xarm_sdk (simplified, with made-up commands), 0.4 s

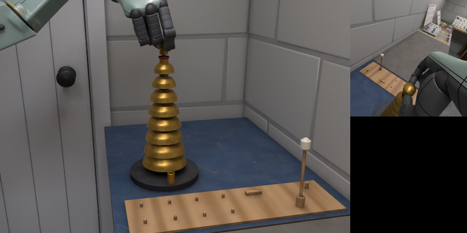R 594 -5 284, 30 4 -95, 12 -99 0, 12, tips 21 34 129, 23 77 131, 8 54 76, -14 52 67. Base. Camera 411 -748 400, 26 91 -32, 96 -27 0
arm.set_servo_cartesian([594.0, -5.5, 284.3, 180.0, -17.9, 6.7])
arm.set_gripper_position(92)
arm.move_thumb(21.4, 34.1, 129.2)
arm.move_index(23.3, 77.4, 130.9)
arm.move_middle(8.2, 53.9, 76.0)
arm.move_ring(-13.5, 52.1, 67.3)
base.move(0.0, 0.0, 0.0)

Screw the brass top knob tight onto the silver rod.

arm.set_servo_cartesian([594.3, -5.0, 282.7, 180.4, -17.9, 32.5])
arm.set_gripper_position(154)
arm.move_thumb(21.5, 27.4, 129.3)
arm.move_index(22.3, 83.1, 130.2)
arm.move_middle(8.2, 53.1, 76.5)
arm.move_ring(-13.5, 52.2, 67.4)
base.move(0.1, 0.0, 0.0)
